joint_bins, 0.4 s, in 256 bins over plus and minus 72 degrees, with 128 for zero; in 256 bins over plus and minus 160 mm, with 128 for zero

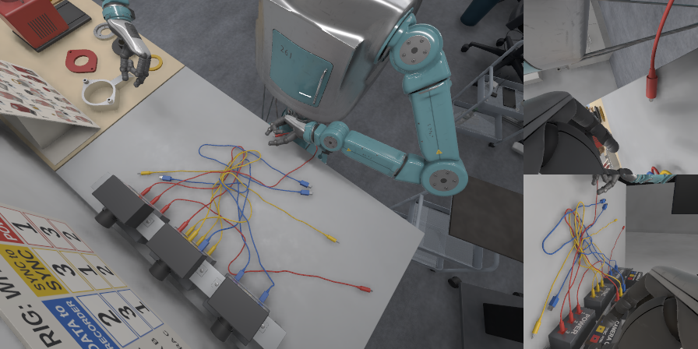R joints 105 90 -99 116 124 -42 -106, 479 -332 247, 71 8 -70, -14 99 -3, 12, tips 16 28 124, 15 66 125, 7 43 74. L joints 42 56 -89 137 17 -19 -50, 289 29 74, 68 -49 -54, 59 81 0, 12, tips 15 -28 124, 16 -66 125, 7 -43 74. Torso joints 265. Base. Camera 658 249 809, -31 -20 -93, -62 78 4

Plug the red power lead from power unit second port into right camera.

125 115 131 152 41 141 231 30 128 128 128 128 128 128 128 128 128 104 132 132 131 107 130 127 31 128 128 128 128 128 128 128 128 128 128 128 128 128
